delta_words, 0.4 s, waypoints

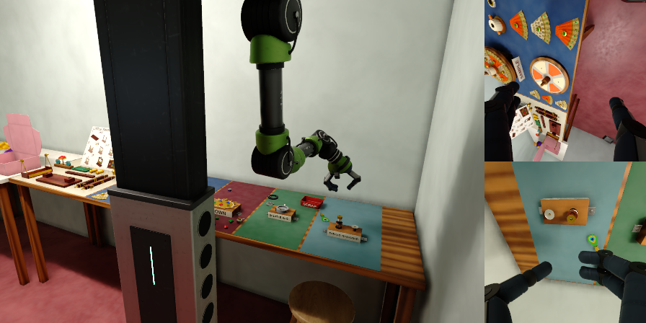R 412 452 1116, 25 95 16, -92 18 36, 34, tips 0 -26 130, 12 25 130, -12 25 130. L -452 393 1230, -19 88 44, -41 33 -85, 126, tips 0 75 145, 12 -74 147, -12 -74 147. Base. Camera 1441, 0 29 96, 100 0 0

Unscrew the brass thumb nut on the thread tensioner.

R left 9 down 51 near 37 tipnear 7 cw 19 tipleft 16 close 1t500501500i500500500m500500500 L right 0 B500500500
